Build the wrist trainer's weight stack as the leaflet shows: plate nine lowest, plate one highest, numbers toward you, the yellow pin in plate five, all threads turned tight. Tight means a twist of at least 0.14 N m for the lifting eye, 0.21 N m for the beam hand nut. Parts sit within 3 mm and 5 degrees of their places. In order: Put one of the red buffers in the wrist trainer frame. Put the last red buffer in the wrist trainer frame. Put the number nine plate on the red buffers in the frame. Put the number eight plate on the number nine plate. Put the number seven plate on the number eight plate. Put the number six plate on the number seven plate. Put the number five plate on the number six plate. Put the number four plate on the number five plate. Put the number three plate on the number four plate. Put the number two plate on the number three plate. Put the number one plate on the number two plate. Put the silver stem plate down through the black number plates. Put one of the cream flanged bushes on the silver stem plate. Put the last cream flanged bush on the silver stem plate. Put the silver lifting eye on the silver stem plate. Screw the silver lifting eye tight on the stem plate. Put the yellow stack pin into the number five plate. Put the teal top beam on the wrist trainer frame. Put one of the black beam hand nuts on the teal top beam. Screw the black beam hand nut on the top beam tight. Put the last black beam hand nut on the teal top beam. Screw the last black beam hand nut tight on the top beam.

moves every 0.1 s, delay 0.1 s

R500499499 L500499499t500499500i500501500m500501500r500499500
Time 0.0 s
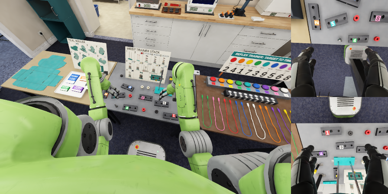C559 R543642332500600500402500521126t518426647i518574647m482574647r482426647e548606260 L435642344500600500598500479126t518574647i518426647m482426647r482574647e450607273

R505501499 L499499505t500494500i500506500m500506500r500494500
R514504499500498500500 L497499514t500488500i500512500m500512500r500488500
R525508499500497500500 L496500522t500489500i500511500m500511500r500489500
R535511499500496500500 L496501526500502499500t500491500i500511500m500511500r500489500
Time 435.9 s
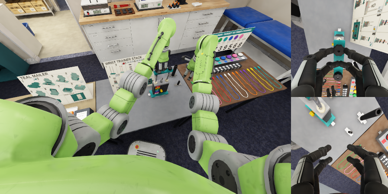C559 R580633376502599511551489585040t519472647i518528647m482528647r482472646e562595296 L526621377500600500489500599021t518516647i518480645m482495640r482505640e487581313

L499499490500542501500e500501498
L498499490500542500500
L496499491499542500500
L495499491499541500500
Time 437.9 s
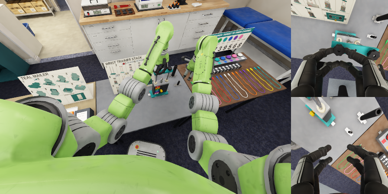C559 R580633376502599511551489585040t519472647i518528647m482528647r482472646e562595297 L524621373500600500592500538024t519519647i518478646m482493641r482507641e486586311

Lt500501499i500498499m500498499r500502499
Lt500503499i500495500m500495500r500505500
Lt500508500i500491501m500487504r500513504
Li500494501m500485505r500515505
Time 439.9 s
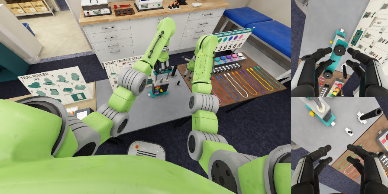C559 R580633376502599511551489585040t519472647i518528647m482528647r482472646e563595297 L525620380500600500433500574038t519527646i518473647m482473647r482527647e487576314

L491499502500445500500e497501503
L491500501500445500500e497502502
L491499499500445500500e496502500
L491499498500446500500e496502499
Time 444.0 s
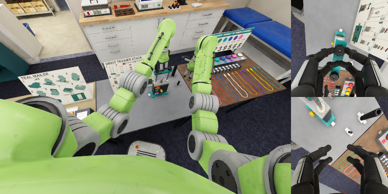C559 R580633376502599511551489585040t519472647i518528647m482528647r482472646e563595297 L526621378500600499467500594021t520519646i518482647m482495642r482505642e488580315

L501499492500542500500e500502498
Re500500502 L500499492500542499500e499500496
L500499492500542499500e498501497
L499499492500542500500e498502497
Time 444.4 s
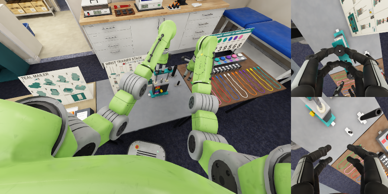C559 R580634376502599511551489585040t519472647i518528647m482528647r482472646e563596297 L526622375500600500533500594021t520519646i518482647m482495642r482505642e487581312

Re500501502 L498499493500543500500e498500496
L497499493500542500500e498501497
L496499494500542500500e497503498
L496499494500540500500e497504499
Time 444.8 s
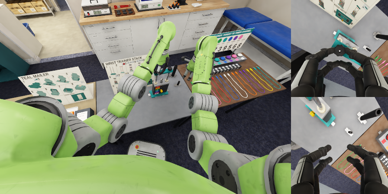C559 R580634376502599511551489585040t519472647i518528647m482528647r482472646e563596297 L525621374499600500576501565021t519518646i518482647m482495642r482505642e487581311

L497499496500526499500t499470485i501543474e498502499
L499499497i501543474
Li501543474
L501499498500500500500i501543474
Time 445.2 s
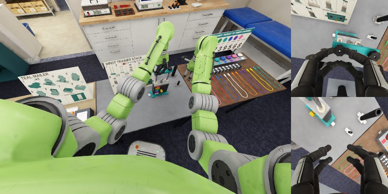C559 R580633376502599511551489585040t519472647i518528647m482528647r482472646e563596297 L524621373500600500592500539021t519518646i518482647m482495642r482505642e486582310

Li501543474
Li501543474
Lt499477490i501534483m500521488r500479488
Lt500492497i500513496m500508496r500492496
Lt500501500i500500501m500499500r500501500
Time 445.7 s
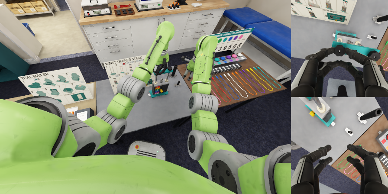C559 R580633376502599511551489585040t519472647i518528647m482528647r482472646e563596297 L524621373500600500592500539021t519518646i518481647m482495642r482505642e486582310

Lt500501500i500499500
Lt500502500i500499500m500499500r500501500
Lt500502500i500499499m500499500r500501500
Lt500505500i500496499m500492501r500508501
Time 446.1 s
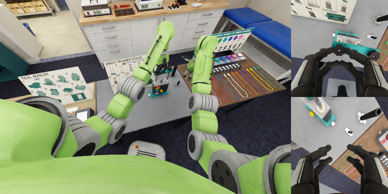C559 R580633376502599511551489585040t519472647i518528647m482528647r482472646e563596297 L524621373500600500592500539027t519521646i518478648m482493643r482507643e486582310

Lt500507500i500494499m500485503r500515503
L499499498t500504500m500485503r500516503
Li500498499m500488502r500512502
Lm500493501r500507501
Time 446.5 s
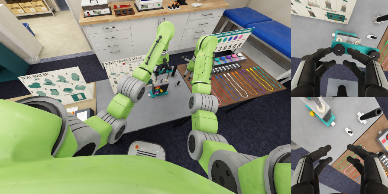C559 R580634376502599511551489585040t519472647i518528647m482528647r482472646e563596297 L524621373500600500592500539038t519527646i518473647m482480645r482520645e486582310

Lm500496501
L499500499500496500500
L502500501500478500500
L504499503500459500500
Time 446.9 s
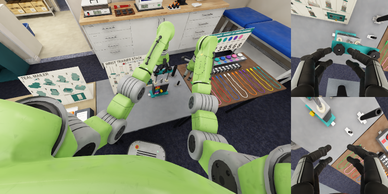C559 R580633376502599511551489585040t519472647i518528647m482528647r482472646e563596297 L524621373500600500591500541038t519527646i518473646m482474646r482526646e486582310

L505498504500448500500
L504499505500446500500e504491506
L502499506500445500500e504496507
L500499507500445500500e503498508
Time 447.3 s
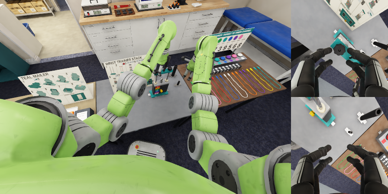C559 R580633376502599511551489585040t519472647i518528647m482528647r482472646e563596297 L526621375500600499547501588038t519527646i518473646m482473646r482526646e487577311

L499499507501445500500e502497507
Re500498502 L498499507501446500500e502500508
L496499506500446500500e500499508
L495499506500445500500e499498507
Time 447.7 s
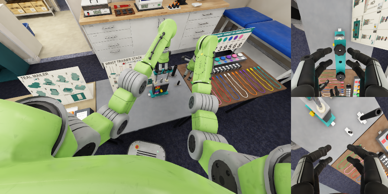C559 R580633376502599511551489585040t519472647i518528647m482528647r482472646e563595297 L526621379500600500462500592038t519527646i518473646m482473646r482526646e487576314

L493499505500445500500e498499505
L492499504500446500500e497501504
L491499502500446500500e496500502
L491499500500445500500e496501501
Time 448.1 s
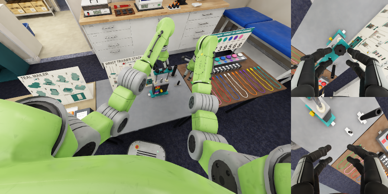C559 R580633376502599511551489585040t519472647i518528647m482528647r482472646e563596297 L524621381500600500412500548038t519527646i518473646m482473646r482526646e487576315

L491499498500445500500e496502499
L491500497500445500500e496503499
L491499496500445500500e496503498
L491500495500445500500e496504498
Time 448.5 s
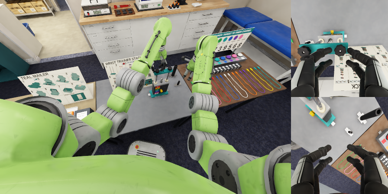C559 R580633376502599511551489585040t519472647i518528647m482528647r482472646e563596297 L521621381500600500404500472038t519527646i518473646m482473646r482526646e485577315

L493499493500446500500e496502497
L494499492500449500500e497502497
L497499494500467500500e499501499
L498500497500487500500e500500502
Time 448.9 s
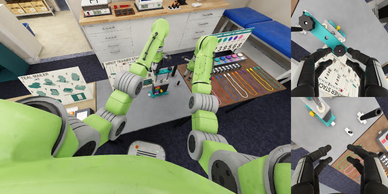C559 R580634376502599511551489585040t519472647i518528647m482528647r482472646e563596297 L518621379500600500456500410038t519527646i518473646m482473646r482526646e483579312

hold
hold
Lt500498500i500502500m500502500r500498500
Lt500492500i500507500m500508500r500493500
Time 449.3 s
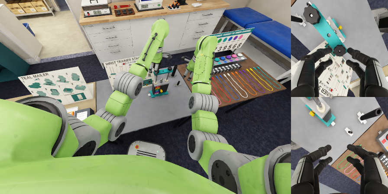C559 R580634376502599511551489585040t519472647i518528647m482528647r482472646e563596297 L518622379500600500460500408038t519527646i518473646m482473646r482526646e483579312

Lt500489500i500511500m500512500r500489500
Lt500489500i500511500m500511500r500489500
Lt500501500i500504500m500505500r500496500
Li500499500m500503500r500496500
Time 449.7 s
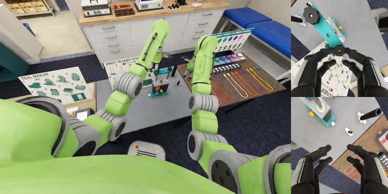C559 R580634376502599511551489585040t519472647i518528647m482528647r482472646e563596297 L518621379500600500460500408024t519519648i518479647m482485647r482516646e483579312

Lt500486495i500517494m500514494r500487495
Lt500474489i500531485m500528484r500472485
Lt500467483i500542475m500536476r500465477
Lm500528481r500472481
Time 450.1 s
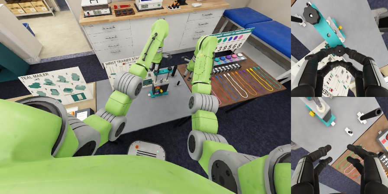C559 R580634376502599511551489585040t519472647i518528647m482528647r482472646e563596297 L518622379500600500460500408021t519518646i518481646m482496642r482505642e483579312

Lt500470484i500540476m500526483r500474483
Lt499471485i500539478m500525484r500475484
hold
hold
L501499501500516500500t500472486m500524485r500475485
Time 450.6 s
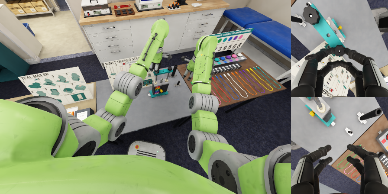C559 R580634376502599511551489585040t519472647i518528647m482528647r482472646e563596297 L518622379500600500460500408021t518518646i518481646m482496642r482506642e483579312

L502499503500533500500
L503499504500541500500
L504499504500542500500
L505499503500542500500i500538479r500476485
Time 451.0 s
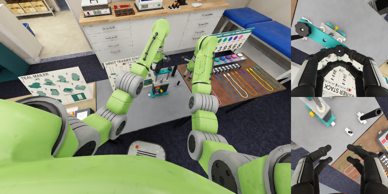C559 R580634376502599511551489585040t519472647i518528647m482528647r482472646e563596297 L519622380500600500425500434021t518518646i518481646m482496642r482506642e484580314

L506499502500542499500e504501506
L506499501500542499500e504499505
L506499500501542500500e504499504
L507499499501542500500e504499503
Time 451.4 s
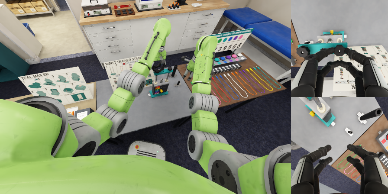C559 R580634376502599511551489585040t519472647i518528647m482528647r482472646e563596297 L522621381500600500400500496021t518518646i518481646m482496642r482506642e486580316

L507499498500541500500e504498503
L507499497500541499500e504498502
L506499496500542499500e503499501
L506499495500542500500e503501500
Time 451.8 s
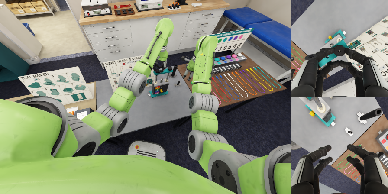C559 R580633376502599511551489585040t519472647i518528647m482528647r482472646e563596297 L524621381500600500411500546021t518518646i518481646m482496642r482506642e487580316

L506499494500542500500e503500499
L505499493500542500500e502501498
L504499493500542499500e502501499
L503499492500542499500e501500498
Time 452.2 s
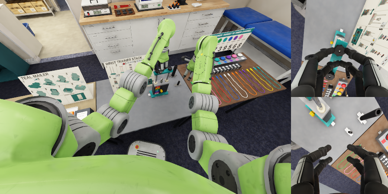C559 R580633376502599511551489585040t519472647i518528647m482528647r482472646e563596297 L526621379500600500454500589021t518518646i518481646m482496642r482506642e488580315

L502499492500542500500i499537479m500523485e501500498
Re500500502 L502499491500542500500e500499496
L501499491500542500500e500503497
L499499491500542500500e499503497
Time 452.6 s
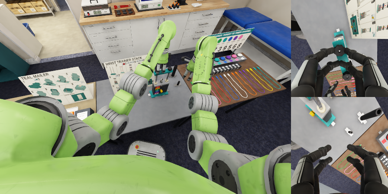C559 R580634376502599511551489585040t519472647i518528647m482528647r482472646e563596297 L526622376500600500511500599021t519518646i518481646m482496642r482506642e488581313

Re500500502 L498499491500542500500e498501496
L498499492500542500500e498501498
Re500501502 L497499492500542500500e498500497
L496499493500542500500
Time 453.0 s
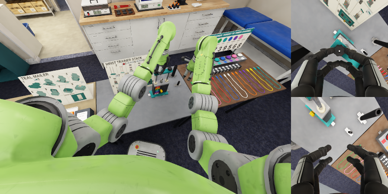C559 R580634376502599511551489585040t519472647i518528647m482528647r482472646e563596297 L525622374500600500566500576021t519518646i518481646m482496642r482506642e487582311

L495499494500539500500
L497499495500525500500
L499499496500510500500
L500499497
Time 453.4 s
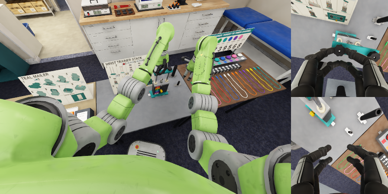C559 R580634376502599511551489585040t519472647i518528647m482528647r482472646e563597297 L524622373500600500592500540021t519518646i518481646m482496642r482506642e486584310

hold
Lt500479491i499529487m500518490r500482490
Lt500493498i500511497m500507497r500493497
Lt500501500i500499500m500499500r500501500
Lt500501500
Lt500501500i500499500m500499500r500501500
Lt500502500i500499500m500498500r500502500
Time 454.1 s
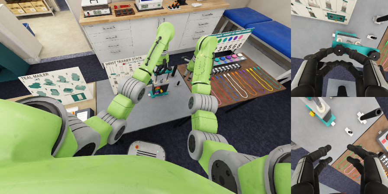C559 R580634376502599511551489585040t519472647i518528647m482528647r482472646e563597297 L524622373500600500592500539025t519520647i518478647m482494642r482508643e486584310

Lt500506500i500496500m500492501r500508501
Lt499508499i500492499m500485502r500515502
Lt499505499i500494499m500484503r500515502
Lt500501500i500498500m500488503r500511502
